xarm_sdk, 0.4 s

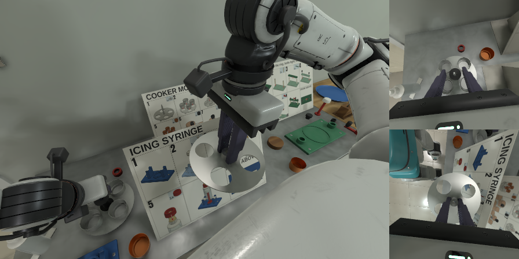R 278 -235 1076, 0 0 -100, 99 -16 0, 24. L 471 74 899, 48 -7 -87, -15 -99 0, 52. Base. Camera 138 -47 1360, 59 -41 -69, -57 -82 0
right.set_servo_cartesian([277.5, -234.6, 1076.4, 180.0, 0.2, 80.9])
right.set_gripper_position(157)
left.set_servo_cartesian([471.4, 73.8, 899.1, -179.9, -29.1, -8.5])
left.set_gripper_position(342)
base.move(0.0, 0.0, 0.0)

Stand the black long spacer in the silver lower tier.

right.set_servo_cartesian([276.5, -140.9, 1065.2, 180.0, 0.0, 81.0])
right.set_gripper_position(100)
left.set_servo_cartesian([496.5, 99.6, 962.9, -179.7, -27.0, -20.7])
left.set_gripper_position(449)
